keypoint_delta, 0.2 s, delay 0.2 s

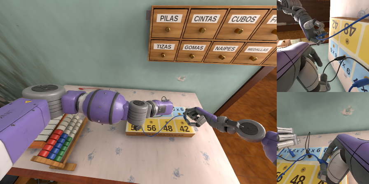R 239 441 250, -76 64 3, 4 0 100, 1, tips 17 35 106, 19 55 108, 6 46 62, -10 44 55. L 129 397 314, 17 55 82, -98 0 20, 12, tips 17 -28 107, 17 -66 107, 6 -43 74, -10 -40 66. Base. Camera 533, 0 69 72, 100 0 0

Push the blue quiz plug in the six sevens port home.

R510525501469453504468454495t501509496i503488492m500500500r500500500 L500500500t500500500i500499500m500500500r500500500 B500500500
